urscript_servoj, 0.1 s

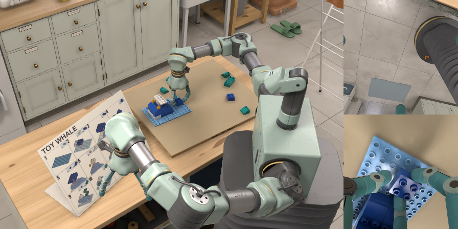R joints 82 78 -87 102 -125 103 45, 414 -481 937, -1 0 -100, -60 80 1, 31, tips 0 -22 146, 21 11 147, -21 11 147. L joints 123 36 -102 86 -108 124 -84, 508 219 1199, 0 0 -100, 0 -100 0, 142, tips 0 82 147, 71 -41 147, -71 -41 147. Torso joints 391. Base. Camera 300 1015 2253, 7 -73 -68, -99 -10 1
servoj([1.4244, 1.3554, -1.5196, 1.7763, -2.1772, 1.7961, 0.7835]) # right
rq_move(199) # right
set_thumb([0.000, -0.022, 0.146]) # right
set_index([0.021, 0.011, 0.147]) # right
set_middle([-0.021, 0.011, 0.147]) # right
servoj([2.1425, 0.6355, -1.7784, 1.5094, -1.8769, 2.1588, -1.4587]) # left
rq_move(0) # left
set_thumb([0.000, 0.082, 0.147]) # left
set_index([0.071, -0.041, 0.147]) # left
set_middle([-0.071, -0.041, 0.147]) # left
set_torso([0.391])
set_base([0.000, 0.000, 0.0000])

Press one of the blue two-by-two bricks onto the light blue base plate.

servoj([1.4148, 1.3475, -1.5286, 1.7682, -2.1841, 1.7881, 0.7621]) # right
rq_move(226) # right
set_index([0.007, 0.008, 0.142]) # right
set_middle([-0.008, 0.009, 0.142]) # right
set_base([0.000, 0.000, -0.0002])
